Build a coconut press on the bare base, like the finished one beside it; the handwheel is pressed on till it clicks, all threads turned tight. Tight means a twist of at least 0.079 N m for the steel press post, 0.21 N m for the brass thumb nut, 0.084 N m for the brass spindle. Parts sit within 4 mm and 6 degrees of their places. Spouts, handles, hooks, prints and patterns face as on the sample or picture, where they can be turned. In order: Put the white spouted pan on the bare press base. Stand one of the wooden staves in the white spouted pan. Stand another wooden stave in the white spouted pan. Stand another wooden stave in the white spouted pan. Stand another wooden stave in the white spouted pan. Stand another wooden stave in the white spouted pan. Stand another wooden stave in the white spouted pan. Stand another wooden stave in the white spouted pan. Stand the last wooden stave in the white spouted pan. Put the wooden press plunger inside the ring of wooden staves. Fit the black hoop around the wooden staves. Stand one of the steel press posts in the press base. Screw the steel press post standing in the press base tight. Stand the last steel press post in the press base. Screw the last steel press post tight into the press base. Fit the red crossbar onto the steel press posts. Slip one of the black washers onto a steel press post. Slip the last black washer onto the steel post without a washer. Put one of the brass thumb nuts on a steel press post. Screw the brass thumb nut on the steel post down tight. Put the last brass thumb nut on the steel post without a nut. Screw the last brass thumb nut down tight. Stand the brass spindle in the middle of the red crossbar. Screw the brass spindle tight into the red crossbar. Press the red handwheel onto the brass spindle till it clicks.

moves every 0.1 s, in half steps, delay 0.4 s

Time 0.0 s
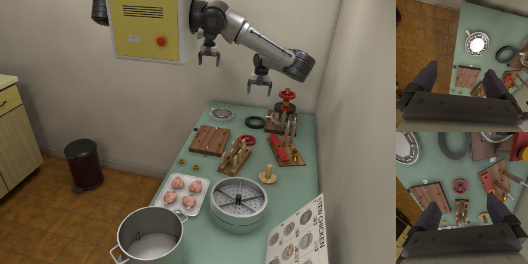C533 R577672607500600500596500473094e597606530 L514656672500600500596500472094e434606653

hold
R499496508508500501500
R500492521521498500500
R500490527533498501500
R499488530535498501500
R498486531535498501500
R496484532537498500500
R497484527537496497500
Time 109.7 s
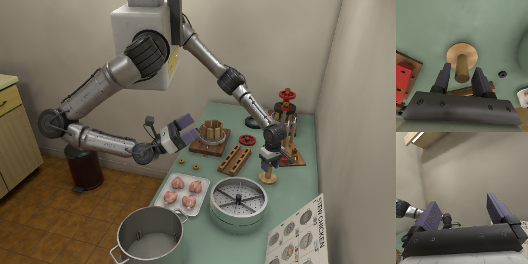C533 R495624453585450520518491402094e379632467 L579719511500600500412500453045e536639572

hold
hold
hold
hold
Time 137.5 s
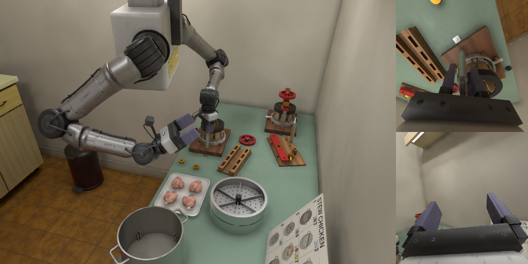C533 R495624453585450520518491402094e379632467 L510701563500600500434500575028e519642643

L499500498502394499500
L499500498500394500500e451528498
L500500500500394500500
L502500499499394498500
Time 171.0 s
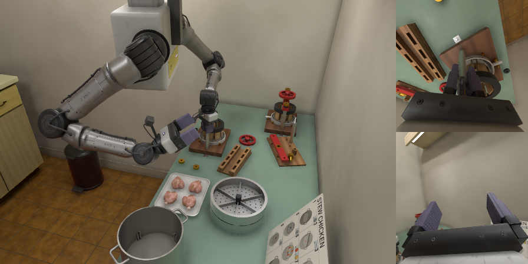C533 R495624453585450520518491402094e379632467 L510702563500600500449500586018e519642643

L500500500500486500500
hold
hold
hold
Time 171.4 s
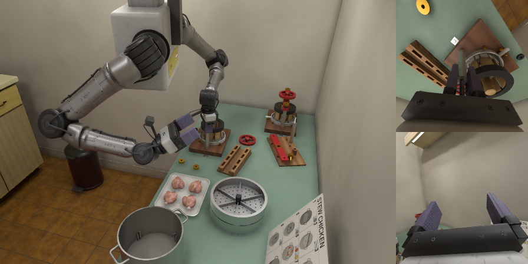C533 R495624453585450520518491402094e379632467 L510702563500600500486500599019e524638641

hold
L500500500500516500500
L500500500500532500500
L500500500500534500500
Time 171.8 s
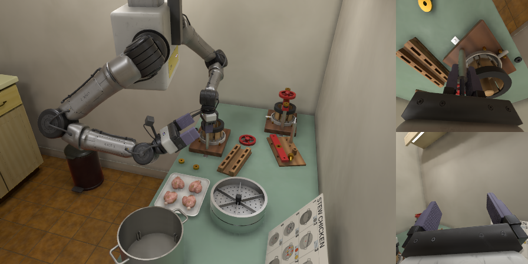C533 R495624453585450520518491402094e379632467 L510702563500600500469500595019e522640642

L500500500500526500500
L500500500500518500500
L500500500500514500500
hold
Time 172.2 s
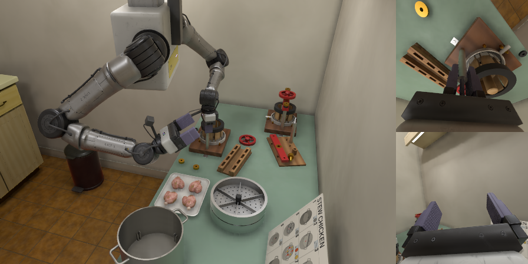C533 R495624453585450520518491402094e379632467 L510702563500600500486500599019e524638641

L498500501500504500500
hold
hold
L500500500500502500510
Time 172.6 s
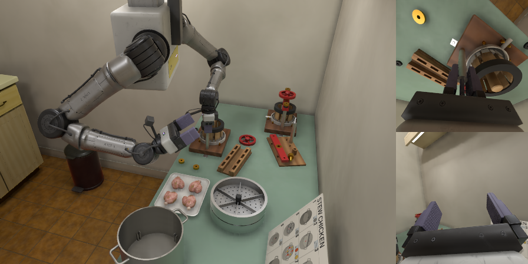C533 R495624453585450520518491402094e379632467 L510702563500600500495500600019e525637641

L500500500500502500509
hold
hold
hold
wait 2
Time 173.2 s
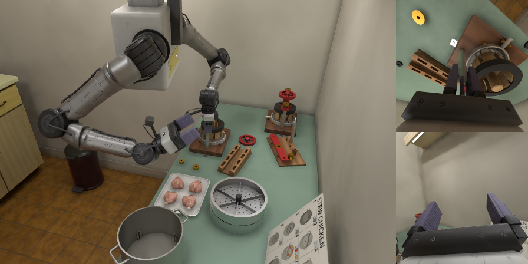C533 R495624453585450520518491402094e379632467 L510702563500600500496500600027e525637641

hold
L500480500
L500456500
L500434500
L500422500
L500432500
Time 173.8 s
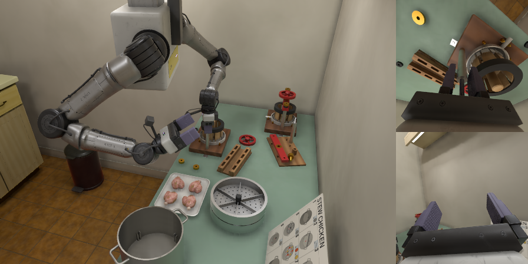C533 R495624453585450520518491402094e379632467 L510701563500600500496500600028e526637641

L500454500
L500478500
L500494500
hold
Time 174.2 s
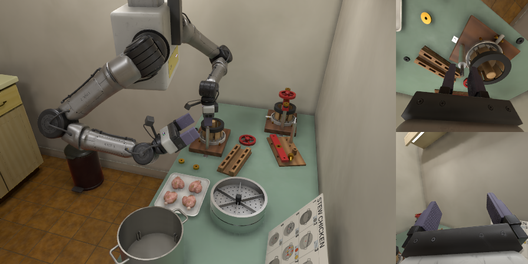C533 R495624453585450520518491402094e379632467 L510687563501600500496500600028e529632642

hold
B500499496
B499496483
B498492466
B498488451
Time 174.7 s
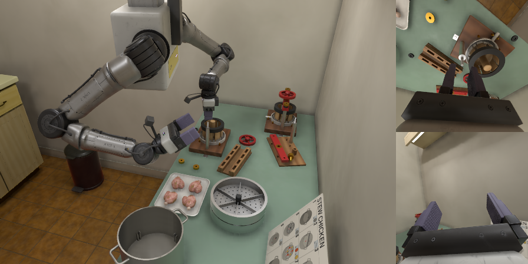C533 R495624453585450520518491402094e379632467 L510682563501600500496500600028e530631642

B498485441
B499483436
B500483436
B500485442
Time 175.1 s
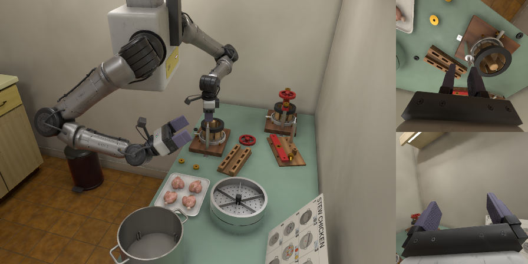C533 R486625446586450512508491401094e372632471 L511682554500600500505500600028e539631631

B500488452
B500492468
B501497485
hold
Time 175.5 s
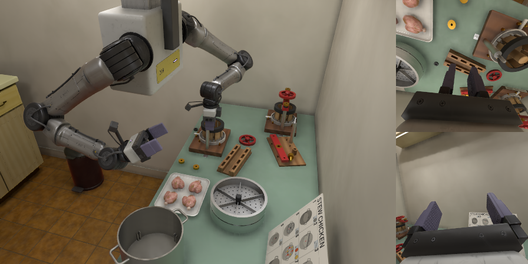C533 R467624434587451495489491401094e359632480 L511682535500600500524500597028e553631605

hold
hold
hold
hold
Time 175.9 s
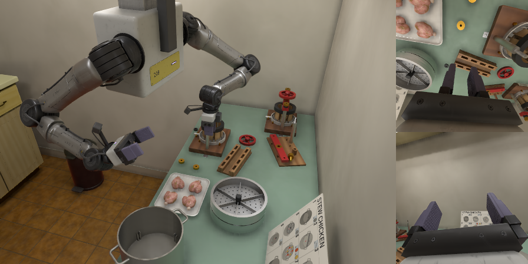C533 R461624431586450490483491402094e356632484 L511682529500600500530500595028e557631597

hold
L525502513500492500500
L554502525500482500510
L576500535500474500500
